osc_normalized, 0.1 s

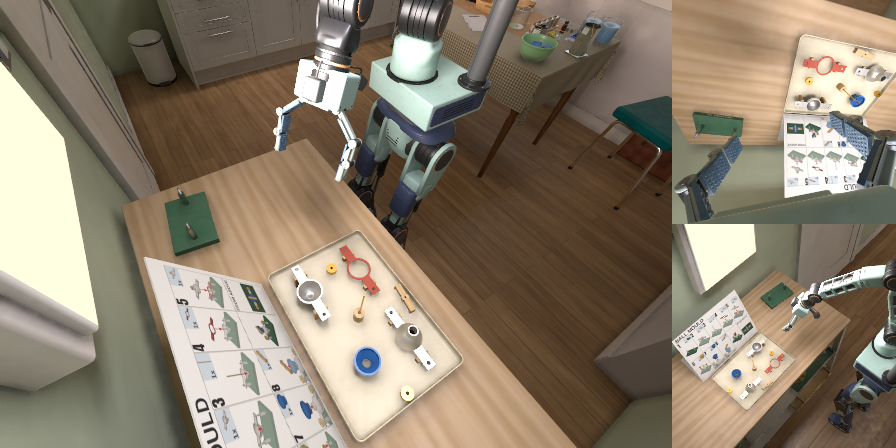R 485 211 259, 38 17 -91, -41 91 0, 138. Base. Camera 698 635 695, -33 -49 -80, -85 53 3

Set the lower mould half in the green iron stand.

[0.049, 0.095, -0.076, -0.001, 0.002, 0.078, -1.00, 0.000, 0.000, 0.000]
